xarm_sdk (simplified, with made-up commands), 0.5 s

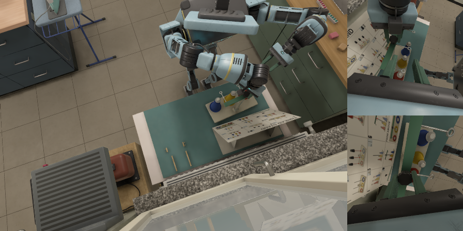R 541 0 1051, 0 0 -100, -89 -46 0, 32. L 470 105 1129, 13 -75 -64, -99 -17 0, 38. Base. Camera 826 -434 2037, -30 3 -95, 34 94 -7
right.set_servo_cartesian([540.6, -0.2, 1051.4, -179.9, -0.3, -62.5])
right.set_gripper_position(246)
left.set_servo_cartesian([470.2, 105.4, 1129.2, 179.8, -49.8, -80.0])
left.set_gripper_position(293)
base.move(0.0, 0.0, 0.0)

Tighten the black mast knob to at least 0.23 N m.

right.set_servo_cartesian([541.0, -1.6, 1050.5, -179.8, -1.2, -106.1])
right.set_gripper_position(362)
left.set_servo_cartesian([470.5, 105.1, 1129.2, 179.7, -49.8, -80.0])
base.move(0.1, 0.1, 0.0)
